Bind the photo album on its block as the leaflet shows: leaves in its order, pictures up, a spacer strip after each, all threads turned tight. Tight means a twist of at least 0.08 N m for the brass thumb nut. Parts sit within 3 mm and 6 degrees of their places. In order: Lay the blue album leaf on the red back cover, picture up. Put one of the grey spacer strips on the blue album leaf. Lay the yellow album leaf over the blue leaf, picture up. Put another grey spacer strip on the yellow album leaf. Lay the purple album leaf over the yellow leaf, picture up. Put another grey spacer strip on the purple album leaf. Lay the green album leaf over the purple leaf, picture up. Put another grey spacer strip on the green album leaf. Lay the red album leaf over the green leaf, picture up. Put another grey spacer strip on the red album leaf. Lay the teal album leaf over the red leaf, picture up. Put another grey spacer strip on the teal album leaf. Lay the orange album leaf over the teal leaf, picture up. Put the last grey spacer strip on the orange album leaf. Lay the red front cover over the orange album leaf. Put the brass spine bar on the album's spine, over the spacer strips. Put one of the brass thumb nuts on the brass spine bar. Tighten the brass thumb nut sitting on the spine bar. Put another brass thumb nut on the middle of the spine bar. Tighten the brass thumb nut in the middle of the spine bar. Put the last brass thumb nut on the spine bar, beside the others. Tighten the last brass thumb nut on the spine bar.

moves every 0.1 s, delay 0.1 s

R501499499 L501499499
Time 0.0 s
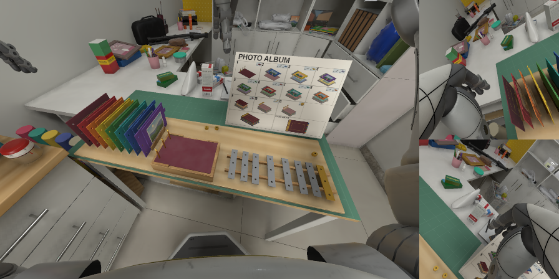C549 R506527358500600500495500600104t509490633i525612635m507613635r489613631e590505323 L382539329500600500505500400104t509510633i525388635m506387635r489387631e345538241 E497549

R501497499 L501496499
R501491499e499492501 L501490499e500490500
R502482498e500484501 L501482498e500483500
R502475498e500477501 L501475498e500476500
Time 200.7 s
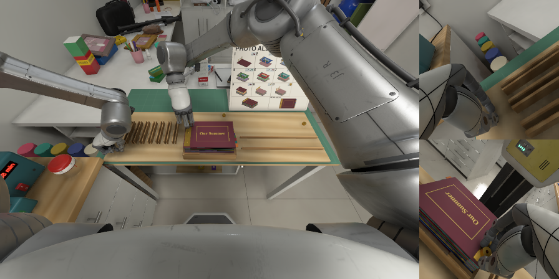C555 R478607347500600500522500402013t516536635i526566636m507565636r489544571e534522332 L403630326500600500600500500000t517457633i518440634m507453579r489456569e373520304 E500555

R501500499500522500500t501507497i499495498m500496498r500500499
R501500500500536500500t501514495i499494498m500494497r500500497
R502499500500549501500t502520493i498492497m499492496
R502499499500557501500t502518494r500500497e552485501
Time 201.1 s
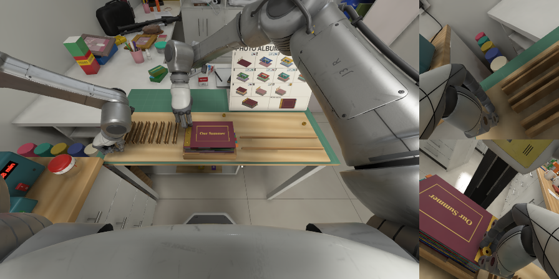C555 R478608346501600500492500400010t516537634i526563635m507563635r489544570e541521333 L403630326500600500600500500000t517457633i518440634m507453579r489456569e373520304 E500555

R502499499500562501500t501517494m499493497r500500497
R501498498500563501500t501517495m500494498r500500497
R501498498501563501500t501517494r500500497
R501498498501563502500t501517494m500495498r500501497
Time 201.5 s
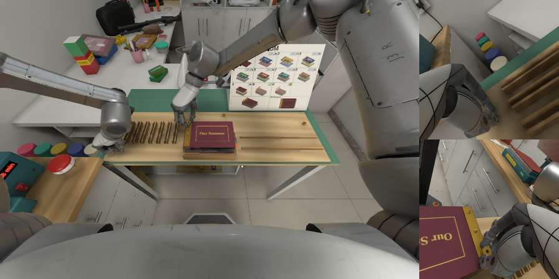C555 R478608346502600500421501439008t517538634i526563635m506561634r489544566e561513332 L403630326500600500600500500000t517457633i518440634m507453579r489456569e373520304 E500555

R500498498501563502500t501517494r500501497
R500498498500563501500t501517494r500501497
R499499498500562501500t501517494
R499499498501562500500t501517494r500501498
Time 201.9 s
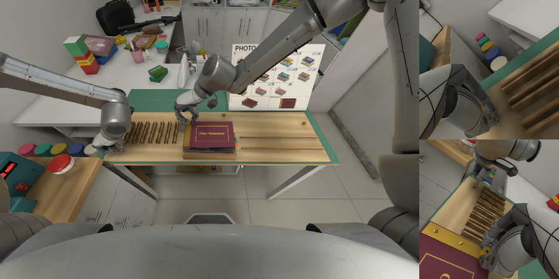C555 R478608346500600499403501524008t517538634i526563635m506562635r489545563e566501326 L402630326500600500600500500000t517457633i518439634m507453579r489456569e373520304 E500555

R499498499502563499500t501517494e447475486
R498498499502563499500t501517494r500502499e447487490
R499499499502563499500t501517494e445495491
R500499499501559498500t501518494 L500505499
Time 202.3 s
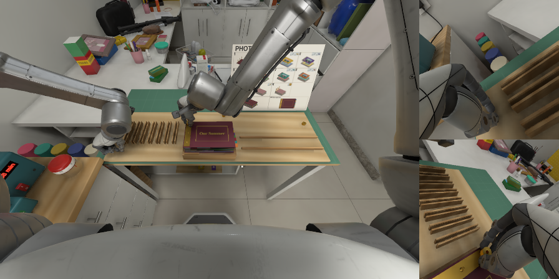C555 R478608346499600499457501590008t516538634i525562635m506562635r489546561e550492322 L403630327500600500600500500000t517457633i518439634m507453579r489456569e373520305 E500555

R500499499501538498500t501518494
Rt500517494
R501499500501503499500t500516494
Rt500514495i499493498m500495498
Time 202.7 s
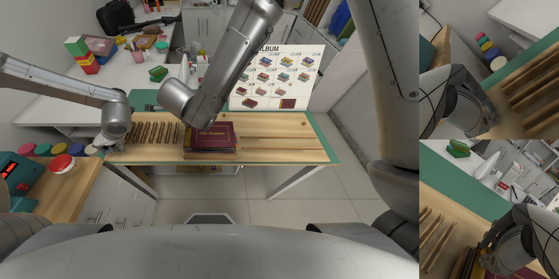C555 R478608346499600499511501599008t517539634i526563635m506562635r489547560e535491318 L403630327500600500600500500000t517458633i518440634m507453579r489456569e374520305 E500555

Rt499512496i499494498m500496498 L500504498
Rt500510497i499495499m500497499
R500499500500498500500t500503499i499498499m500499499
R500499500500497500500t500501500i500501500m500501500
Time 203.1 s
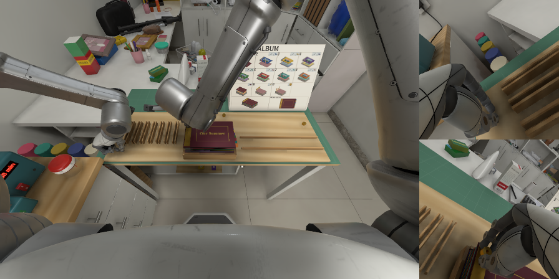C555 R478608346500600500512500599008t517538634i526563635m506562635r489547560e534491318 L403630327500600500600500500000t517458633i518440634m507453579r489456569e373520305 E500555

R500499499500495500500t500500499
R500499499500491500500t500500499i500501500m500501500
R501499500500478500500i500501500m500501500e522503507
R501499500500465500500t500498500i500503500m500503500
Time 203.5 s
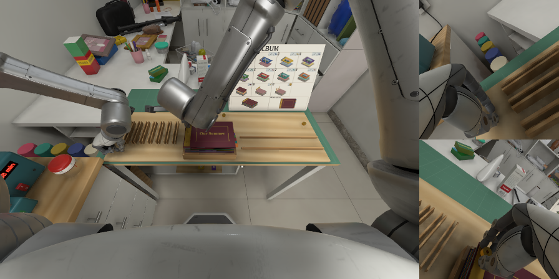C555 R478608346500600500504500600011t516537634i526565635m506563635r489547560e536491318 L403630326500600500600500500000t517458633i518440634m507453579r489456569e373520305 E500555

R501499499500451501500t499497500m500504500e554513516
R501500500500443501500m500504500
R503500500499438501500m500502500
R503500500499437501500i500501500r500498504
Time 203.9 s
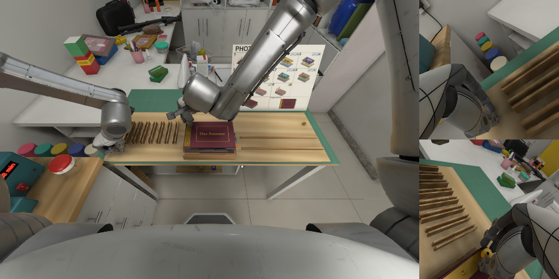C555 R477608346501600500444500583018t516534634i526567635m506567635r489547560e554494323 L403630326500600500600500500000t517458633i518440634m507453579r489456569e373520305 E500555

R503499500499437501500r500497507
R502499500499437501500m501500500r500497507
R501499501499438501500r500499506e496525512
R500500501498438500500r500500504
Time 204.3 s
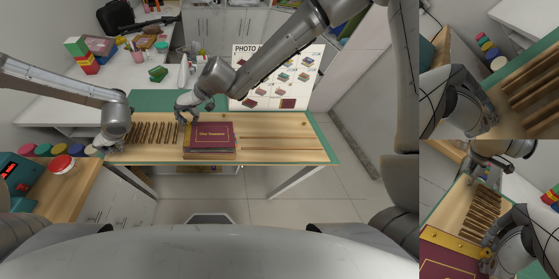C555 R478608346501600501400501509019t516533634i526568635m506568635r489544566e567501327 L403630326500600500600500500000t517458633i518439634m507453579r489456569e373520304 E500555

R501500501498437500500r500500503
R500500500499437500500
R500500500499437500500
R499500499499437499500
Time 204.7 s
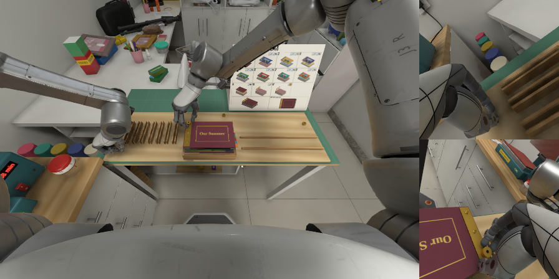C555 R478608346499600501430500428019t516533634i526568635m507568635r489544571e557511331 L403630326500600500600500500000t517458633i518439634m507453579r489456569e373520304 E500555

R498499499499437498500
R498499499500442498500
R499499499500463498500e467515497
R500499498500485499500
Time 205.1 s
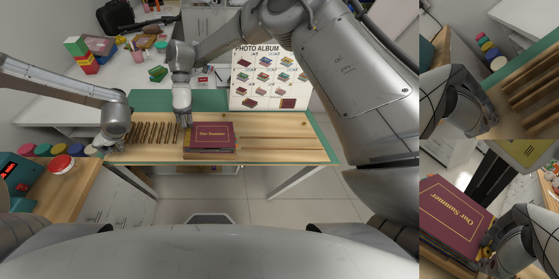C555 R478608347499600500510500400019t516533634i526568635m507568635r489544571e537520332 L403630326500600500600500500000t517458633i518440634m507453579r489456569e373520304 E500555

R501500499500497499500 L501505499
hold
L500504499
R500499499i499498500m500499500
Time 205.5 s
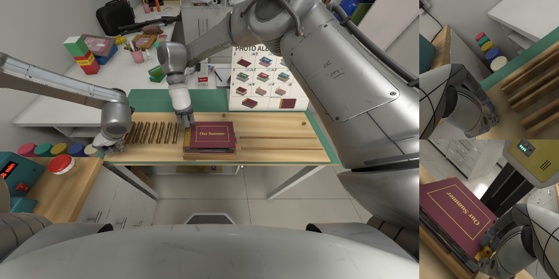C555 R478608347500600500523500403019t516533634i526568635m507568635r489544571e534522332 L403630326500600500600500500000t517458633i518439634m507453579r489456569e373520304 E500555

R500499499500501500500t500503501i499495500m500495500
R500499499500502500500
R500499499500505500500t501504500i500495500m500495500
R500499499500510500500t501505500i500499500m499500500
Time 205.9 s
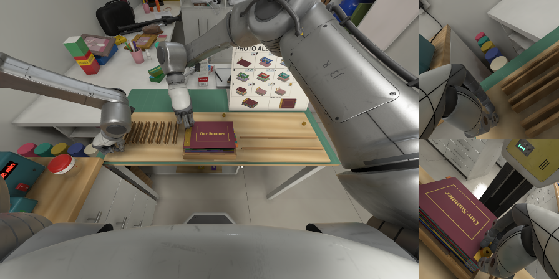C555 R478608346500600500522500402014t516535635i525565636m507565635r489544571e534522332 L403630326500600500600500500000t517458633i518439634m507453579r489456569e373520304 E500555

R501500500500522500500t500502499i500498499m500499499
R501500500500535500500t501508497i499496498m500496498r500500499
R502500499500548501500t501514495i499492497m500493497r500500497
R502499499500557501500t502517494i498491497m499492497e552484501
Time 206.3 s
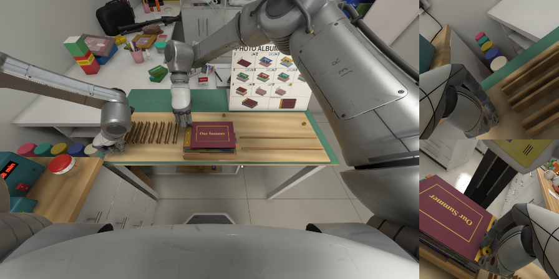C555 R478608346501600500492500400011t516537634i526564635m507564635r489544571e541521333 L403630326500600500600500500000t517458633i518439634m507453579r489456569e373520304 E500555

R502498499500562501500t501516495r500500497
R501498499501563501500t501516495r500500497
R501498498501563501500t501516495r500500497
R501498498501563502500t501516495m500495498r500500497
